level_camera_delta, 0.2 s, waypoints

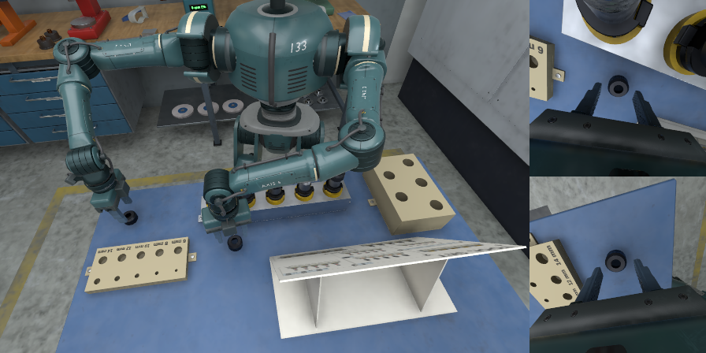R -431 640 418, 0 100 0, -12 0 99, 56. L -106 638 331, 1 100 -1, 97 -1 25, 56. Base. Camera 690, -2 77 64, 100 3 0

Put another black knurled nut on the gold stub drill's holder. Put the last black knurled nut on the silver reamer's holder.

R500505499500500500500 L501505499
